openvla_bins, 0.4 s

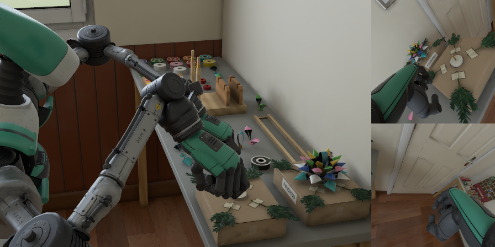R 62 135 954, 0 91 42, 91 17 -37, 5, tips 18 33 106, 18 61 108, 7 43 74, -10 40 66, -22 39 59. L 92 104 1395, 9 91 40, -96 -2 27, 16, tips 17 -25 107, 17 -69 107, 6 -43 75, -10 -40 66, -22 -39 59. Base. Camera 774, 0 -91 -42

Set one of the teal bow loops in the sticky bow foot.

128 128 128 128 128 128 12 128 128 128 128 128 128 128 128 128 128 128 128 128 128 128 95 109 203 130 120 130 42 128 128 128 128 128 128 128 128 128 128 128 128 128 128 128 128 128 128
